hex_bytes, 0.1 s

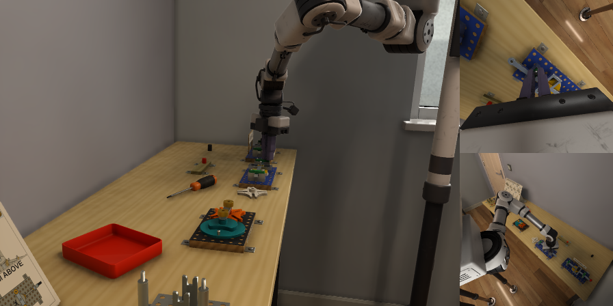R 121 294 1234, -1 100 -1, 68 0 -74, 8. Base. Camera 350, 1 23 97, 100 -3 0

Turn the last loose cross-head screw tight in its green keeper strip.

800800800802801AA4FFF800800800
